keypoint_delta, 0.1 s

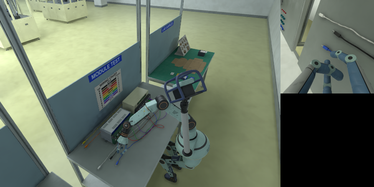R -199 1276 825, -30 77 -57, 40 64 65, 26, tips 0 28 102, 15 9 146, -15 9 146. Base. Camera 1350, -1 61 79, 100 1 0

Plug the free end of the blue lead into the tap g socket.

R485512472522511501512502502t500500500i499499499m500499499
